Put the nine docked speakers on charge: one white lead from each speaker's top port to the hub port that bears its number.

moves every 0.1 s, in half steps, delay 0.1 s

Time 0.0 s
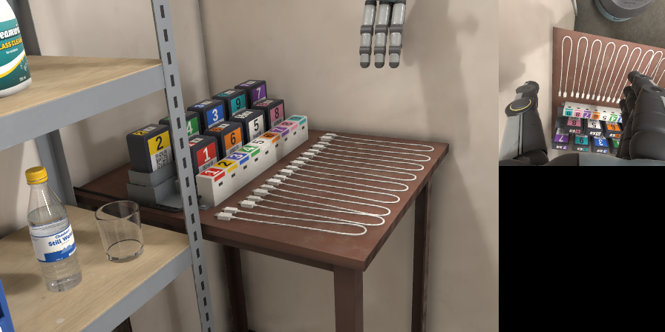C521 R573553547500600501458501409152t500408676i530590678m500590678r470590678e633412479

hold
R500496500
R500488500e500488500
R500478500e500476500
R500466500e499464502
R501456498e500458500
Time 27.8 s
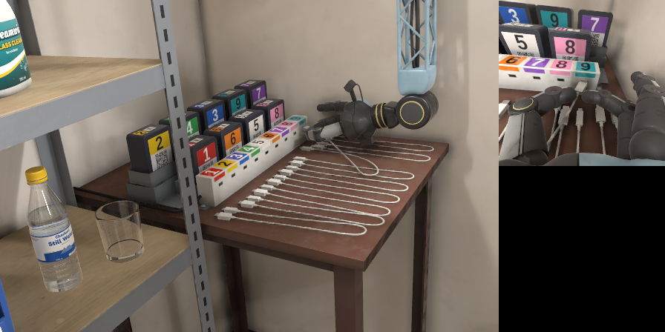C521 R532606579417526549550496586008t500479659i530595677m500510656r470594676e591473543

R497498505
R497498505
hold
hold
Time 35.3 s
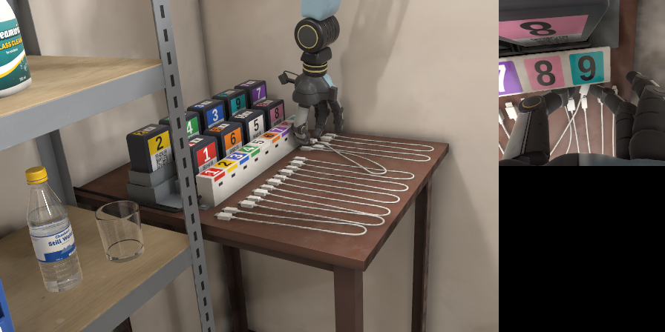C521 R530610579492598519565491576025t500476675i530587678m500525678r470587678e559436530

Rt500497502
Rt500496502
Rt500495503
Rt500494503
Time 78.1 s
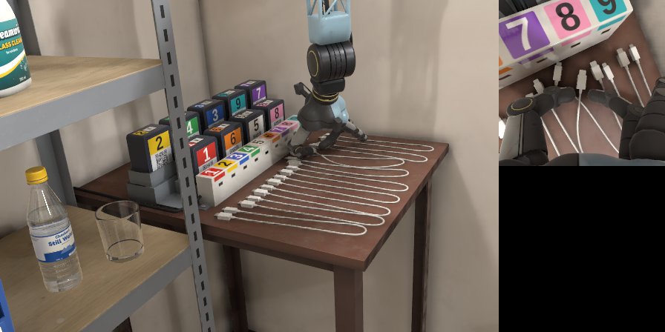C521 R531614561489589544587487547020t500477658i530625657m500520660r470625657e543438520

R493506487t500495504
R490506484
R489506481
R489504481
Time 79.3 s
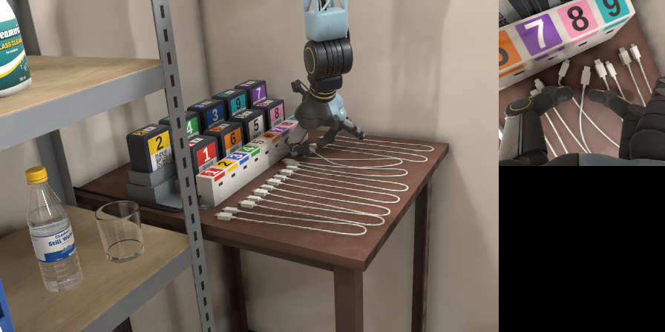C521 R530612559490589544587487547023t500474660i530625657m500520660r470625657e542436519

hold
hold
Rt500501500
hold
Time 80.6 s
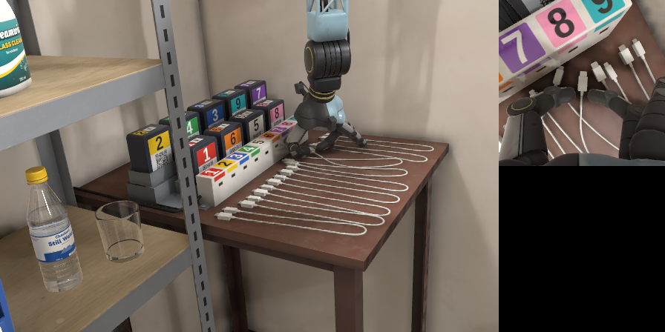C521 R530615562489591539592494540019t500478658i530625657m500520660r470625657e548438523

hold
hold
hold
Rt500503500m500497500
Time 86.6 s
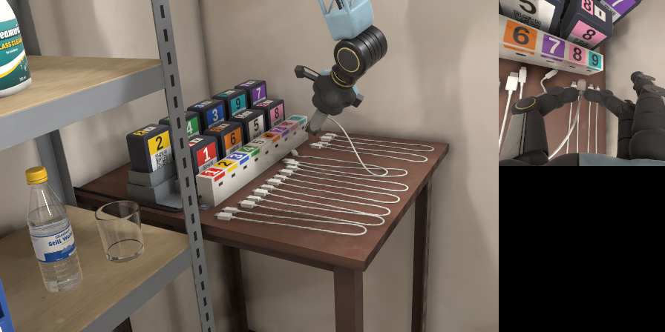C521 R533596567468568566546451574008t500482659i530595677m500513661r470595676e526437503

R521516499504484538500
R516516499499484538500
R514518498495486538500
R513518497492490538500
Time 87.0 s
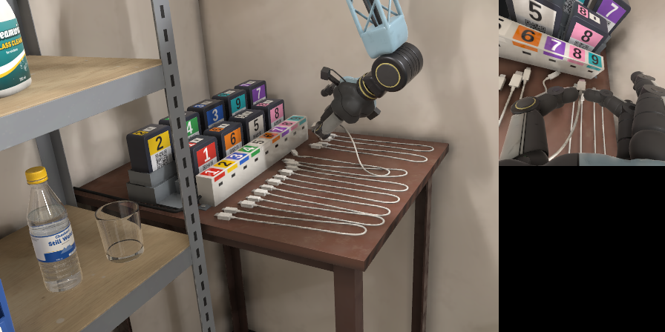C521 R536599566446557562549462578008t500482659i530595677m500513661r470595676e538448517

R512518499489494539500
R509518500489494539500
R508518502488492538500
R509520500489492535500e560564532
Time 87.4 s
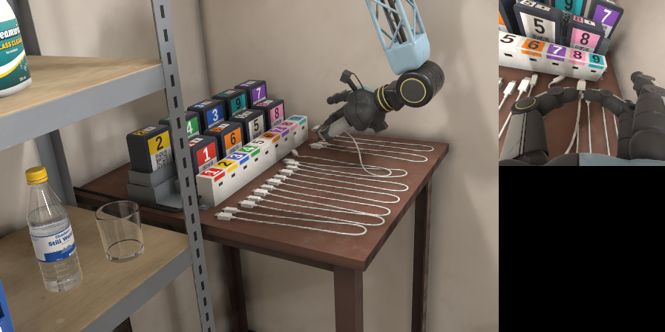C521 R538602566428543555553483583008t500482659i530595677m500513661r470595676e556461530

R509522500491494531500
R508520497494496521500
R505510498496498512500t500517489i500499500m500476484r500499500
Rt500515490m500478486
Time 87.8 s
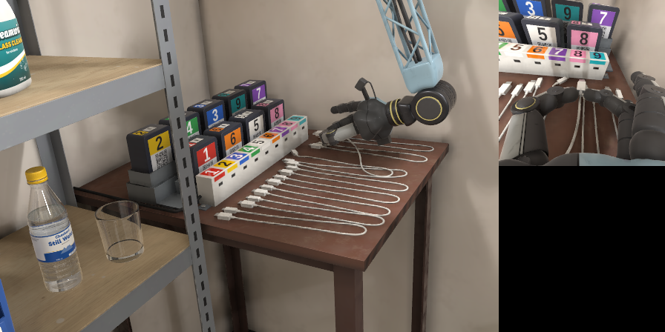C521 R539605566421534551552495585008t500482659i530595677m500513661r470594676e564470534

Rt500512492i500497501m500483490r500496501
Rt500509494m500487493r500498501
Ri500499500
Ri500501500r500502500
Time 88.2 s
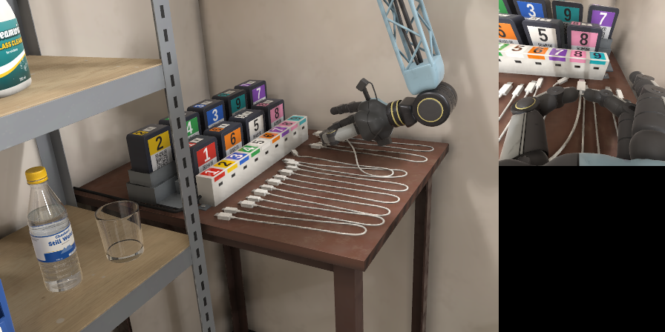C521 R539605565421534550552496585008t500482659i530592677m500513661r470592677e564471534

R500500500
hold
R501500503
R501502516501498503500
R502506532504496506500
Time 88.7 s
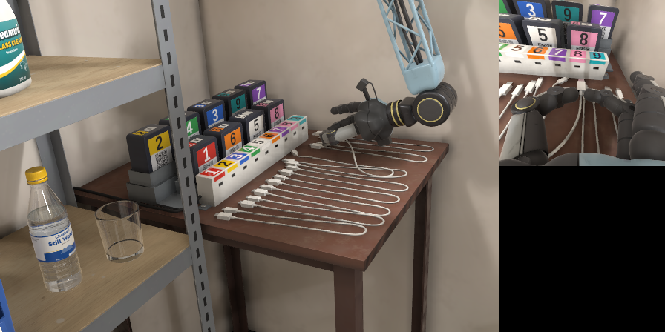C521 R539605566420534550552496585008t500482659i530594677m500513661r470594677e564471534

R503508548506492510500
R500508554507492513500
R491504545504494509500
R482502531503498504500t500510493i500501499m500485491r500501499
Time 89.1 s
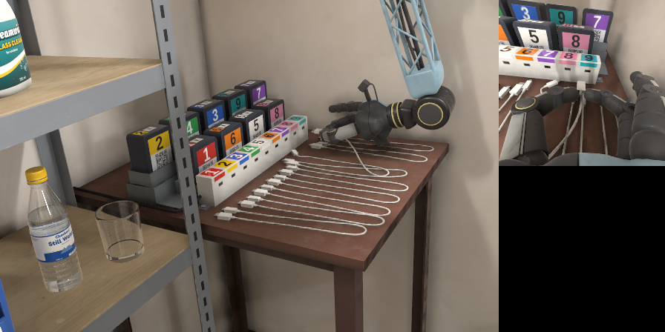C521 R540606574416527548549496587008t500482659i530594677m500513661r470594677e569476535

R478500518t500512492m500483489
R481500511t500509494i500500499m500486492r500500499
hold
hold
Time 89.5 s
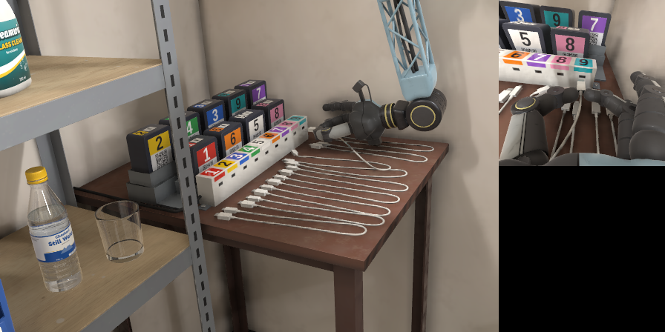C521 R536606579415525547548496588008t500482659i530594676m500513661r470594676e569477535

Ri500501500
hold
hold
R496500500
R492500503e491502496
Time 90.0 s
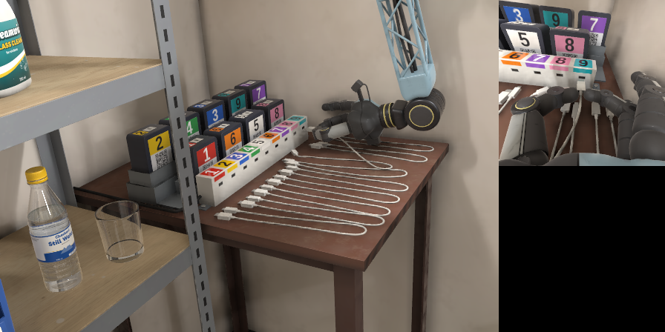C521 R536606579416525547548496588008t500482659i530595676m500513661r470594676e569477535

R491498504
R494498504
R496500504
R494500504
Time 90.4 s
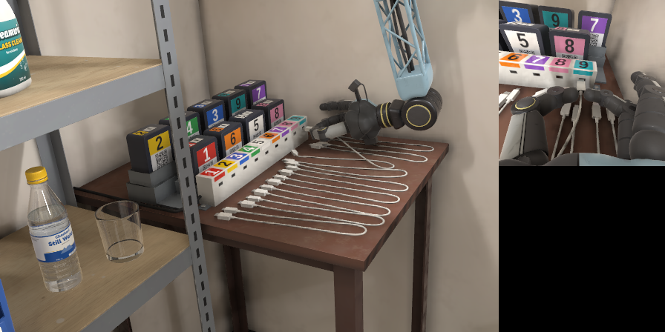C521 R534606580416525547548496588008t500482659i530595676m500513661r470594676e568477535

R491500504t500510494m500485491r500501500
R488498505t500511493m500482489
R487498507t500513492m500480487
R485498508t500514491m500477485
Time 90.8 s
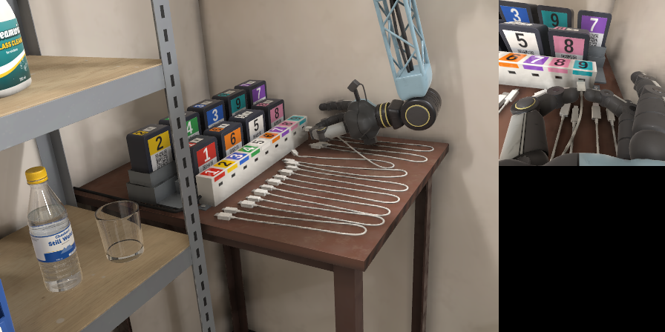C521 R534606580416526547548496588008t500483658i530595676m500514661r470594676e568477535

R482500509t500516490m500475483
R479500512t500517490m500472481
R476500513
R475498514
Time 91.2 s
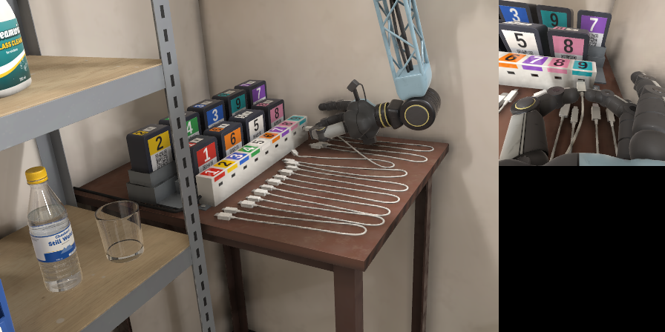C521 R533606581416526548548496588009t500483658i530595676m500515660r470593677e568477535

R473498513
R470498516
R467500517
R464500518
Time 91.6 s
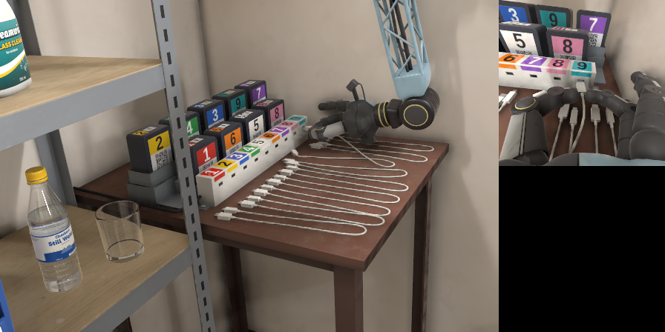C521 R533606581416526548548496588010t500483657i530595676m500516659r470592677e568477535

hold
Rm500472485
R472498511
R479498507
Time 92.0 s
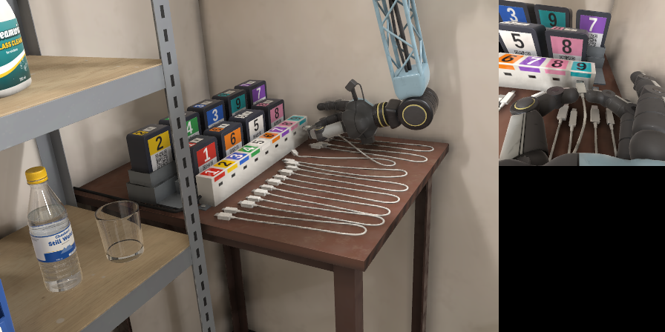C521 R533607582416526548548496587010t500482657i530594676m500516658r470591677e568477534

R487498500
R494498495
R496498496
R494500499
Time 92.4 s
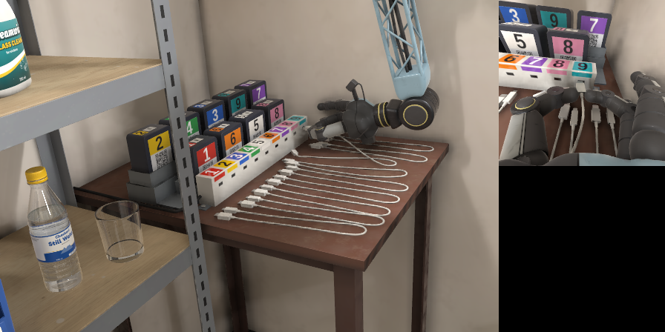C521 R533606581416525547548496588009t500482659i530594676m500515659r470594677e568477535

hold
hold
hold
R496500503
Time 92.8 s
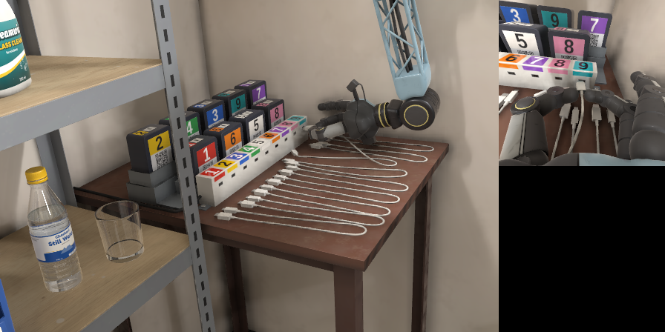C521 R533606580416525547548496588009t500482659i530594676m500514659r470594676e568477535

R498500499
hold
hold
Rm500473482
hold
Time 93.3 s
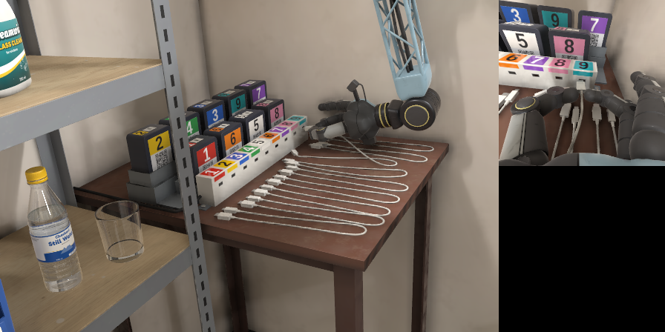C521 R533606580416525547548496588008t500482659i530594676m500514660r470594676e568477535

hold
R503498499
R506498496
R506500496501504503500t500516490m500475484
R504500497503510504500t500513492i500497501m500480488r500497501
R501500498504512506500t500510494i500496502m500485492r500496502
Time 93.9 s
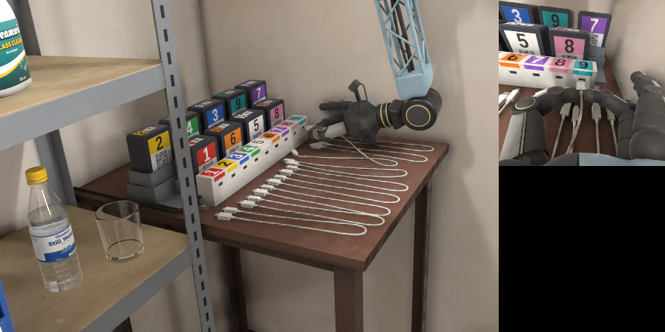C521 R534606580416524549549496587008t500482659i530594676m500513660r470594676e569477535

R501500498504512506500t500509494i500498501r500498501
Ri500501500m500486492r500501500
Ri500502499
hold
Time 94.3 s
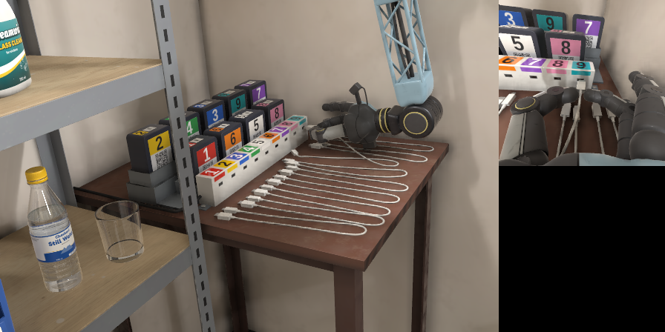C521 R534606580419521555555496583008t500482659i530593677m500513660r470593677e570479535

hold
hold
R500500500502496501500
R498502499503492504500e497512496
R498502499501492503500
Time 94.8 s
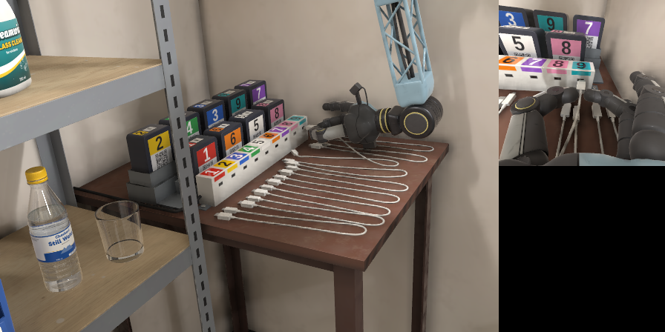C521 R534606580417520553553495585008t500482659i530593677m500513660r470593677e570480535

R497500501
R496498503
R495500502
R494500504
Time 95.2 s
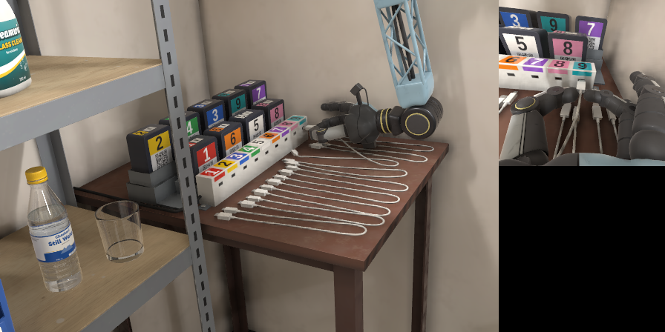C521 R534606580416519551551496586008t500482659i530593677m500513660r470593677e570481535

R494500504
Rt500510494i500501499m500485491r500501499
Rt500512493m500482489
Rt500513493m500480488
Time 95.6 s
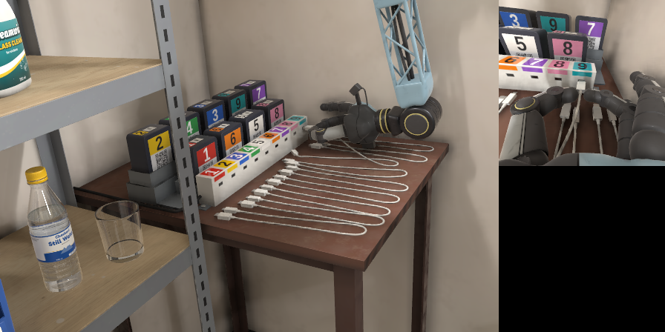C521 R533607580416519551551496586008t500482659i530593677m500513660r470593677e570481535

Rt500515492m500478486r500501500
Rt500517490m500476484
Rt500518489m500474482
hold
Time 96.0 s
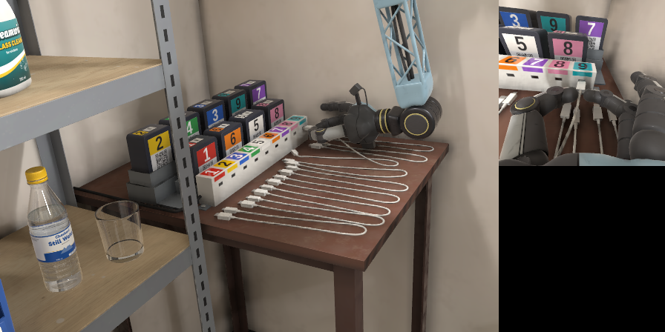C521 R533607580416519551551496586008t500482659i530594676m500513660r470595676e570481535

hold
R499498502t500518488m500474483
R501498498
R502498496
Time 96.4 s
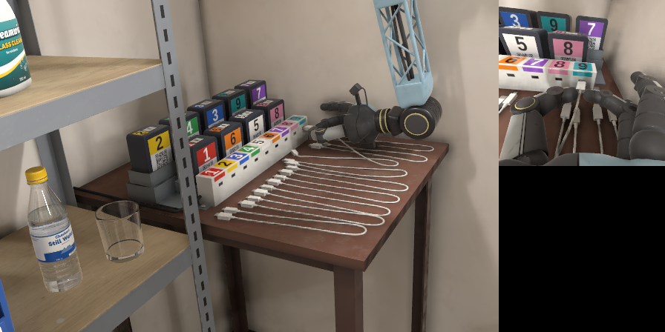C521 R533606580416519551551496586008t500481660i530594676m500513660r470595676e570481535

Rt500518489i500500501m500476485r500499500
Rt500514491i500497502m500481489r500497501
Rt500511493i500496502m500486493r500496502
Ri500497501m500487493r500498501
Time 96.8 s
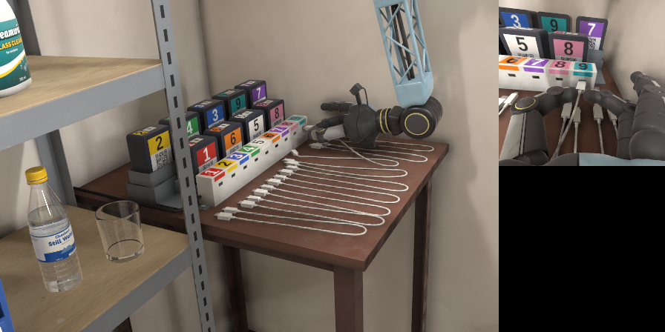C521 R534606579416519551551496586008t500481660i530593677m500512660r470593677e570480535

Ri500500499r500501500
Ri500502499r500502499
hold
hold
R502500501500496500500
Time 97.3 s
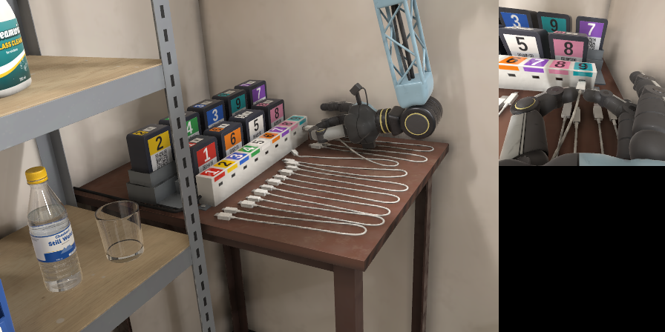C521 R534606579416519551551496586008t500481660i530593677m500512660r470593677e570480535

R502498501500492500500
R502498501500492500500
hold
hold
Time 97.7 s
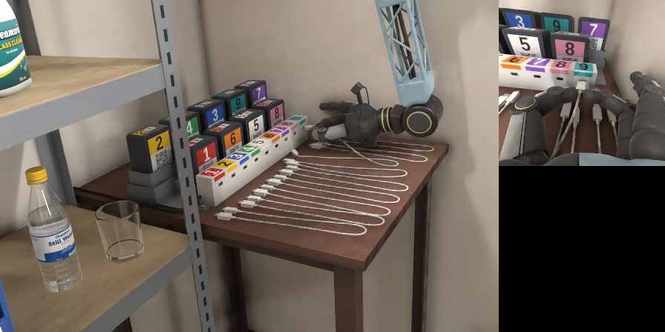C521 R534606579414519547548496588008t500481660i530593677m500512660r470593677e570481535

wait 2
R499500502
R496500503
R495500502
R495498502
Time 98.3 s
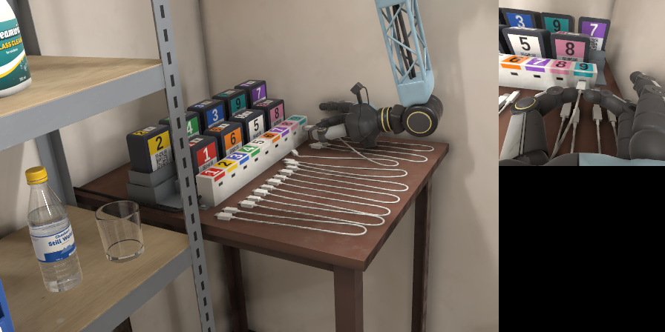C521 R534606580414519548548496588008t500482660i530593677m500512660r470593677e570481535

Rt500512493i500501500m500484492r500501499
R496500503t500514492m500482490
R496500503t500515491m500479488
Rt500517489m500477486
